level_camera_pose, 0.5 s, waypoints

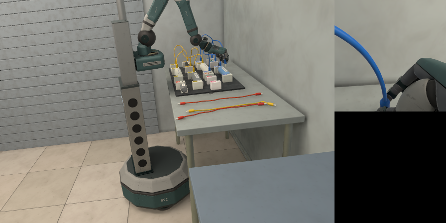R 335 394 1680, 40 86 31, 80 -16 -58, 2, tips 15 35 124, 16 58 126, 7 45 63. Base. Camera 1371, -4 39 92, 100 10 0
R584598670540586531580484442002t500500500i500500500m500500500 B500500500

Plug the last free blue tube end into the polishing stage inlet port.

R594612688543573553573505432000t502517494i502483494
